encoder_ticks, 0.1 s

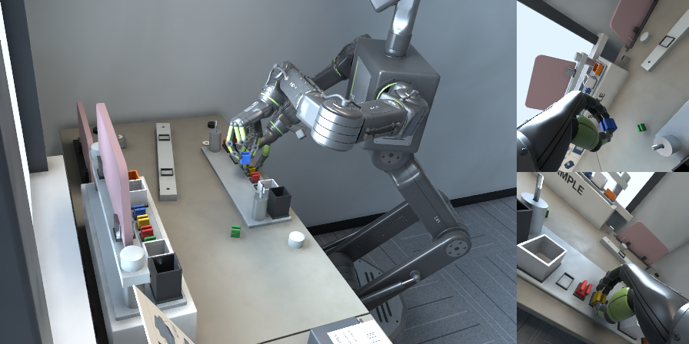R joints 37 27 -70 126 7 -84 58, 388 -4 38, 14 5 -99, 92 36 15, 18, tips 14 30 124, 23 63 125, 5 63 125, -10 43 55, -22 42 51. L joints 106 48 -98 128 62 -104 78, 429 236 228, -7 37 -93, -98 -18 0, 18, tips 15 -30 124, 24 -63 125, 6 -63 125, -10 -43 56, -22 -41 51. Torso joints 362. Base. Camera 508 1351 879, -9 -84 -53, -99 4 10
2469,2352,1246,3477,2124,1091,2705,18,14,30,124,23,63,125,5,63,125,-10,43,55,-22,42,51,3255,2591,930,3501,2754,861,2932,18,15,-30,124,24,-63,125,6,-63,125,-10,-43,56,-22,-41,51,362,0,0,2048

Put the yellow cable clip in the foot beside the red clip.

2469,2352,1246,3477,2124,1091,2705,4,16,41,121,22,57,123,5,58,123,-10,43,56,-21,41,52,3255,2591,930,3502,2754,861,2932,3,17,-50,117,22,-54,122,6,-53,121,-11,-43,55,-21,-41,52,362,0,0,2048
